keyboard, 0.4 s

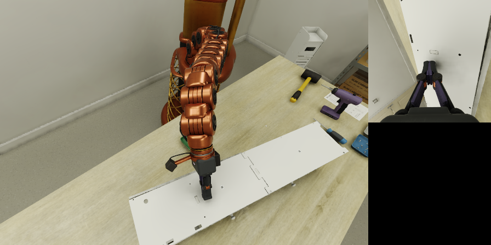R 99 547 133, 17 76 -62, -21 64 74, 0. Camera 1475, 5 81 58, 100 -6 0

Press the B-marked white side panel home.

> a70 r11 s17 k8 e6 l2
